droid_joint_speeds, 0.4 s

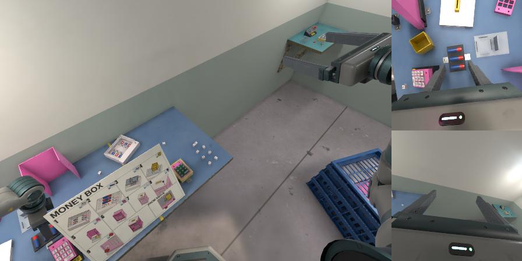R joints 28 44 18 143 -125 90 4, 567 -360 622, 93 23 -29, 31 -91 28, 128. L joints 10 68 -47 102 -130 81 159, 340 571 60, -20 27 -94, 81 59 0, 71. Torso joints 914. Base. Camera 130 -7 854, 63 -7 -77, -10 -99 0

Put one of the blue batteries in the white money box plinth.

[0.00, 0.00, 0.00, 0.00, 0.00, 0.00, 0.00, 0.00, 0.00, 0.00, 0.00, 0.00, 0.00, 0.00, 0.00, 0.45, 0.000, 0.000, 0.000, 0.000]
